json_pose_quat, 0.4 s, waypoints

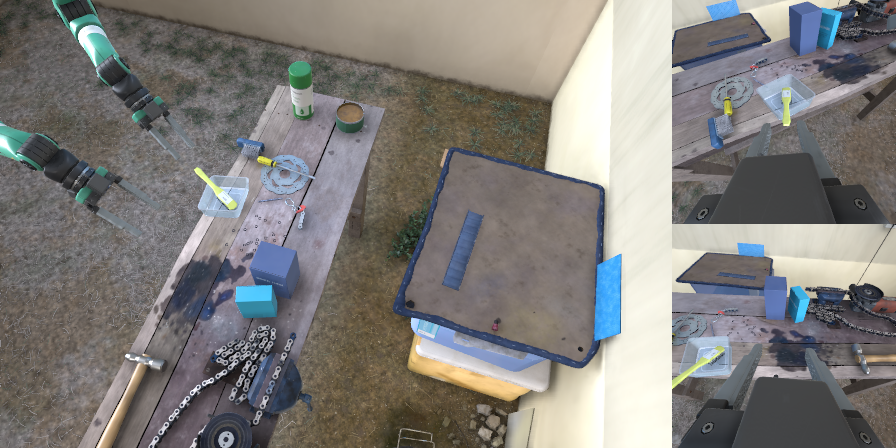R 390 -246 888, 81 -6 -59, -8 -100 0, 63. L 338 1 823, 71 -27 -65, -36 -93 0, 38. Base. Camera 958 -637 1788, -15 48 -86, 95 30 0
{"right": {"position": [0.390, -0.246, 0.888], "rotation": [0.016, 0.889, -0.037, 0.455], "gripper": 0.063}, "left": {"position": [0.338, 0.001, 0.823], "rotation": [0.076, 0.894, -0.167, 0.409], "gripper": 0.038}, "base": [0.000, 0.000, 0.000]}

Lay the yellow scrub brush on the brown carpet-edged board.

{"right": {"position": [0.390, -0.246, 0.887]}, "left": {"position": [0.374, -0.016, 0.778], "rotation": [0.076, 0.911, -0.193, 0.357], "gripper": 0.033}}
